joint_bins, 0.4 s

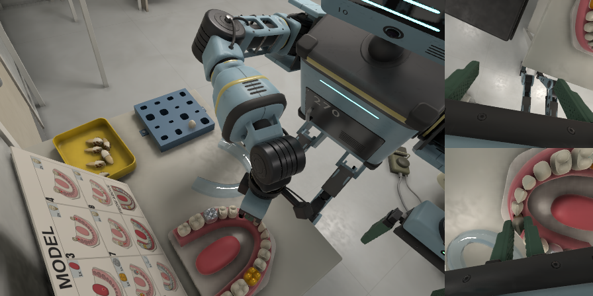R joints 136 6 -102 81 -73 82 -37, 514 27 80, 0 0 -100, 94 34 0, 16. L joints 155 53 -100 106 -65 101 -126, 462 273 224, 0 0 -100, 0 -100 0, 110. Torso joints 356. Base. Camera 788 126 644, -48 -38 -79, -73 67 12

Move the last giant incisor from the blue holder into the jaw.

122 128 125 130 123 123 130 0 128 128 128 128 128 128 128 255 128 128 128 128
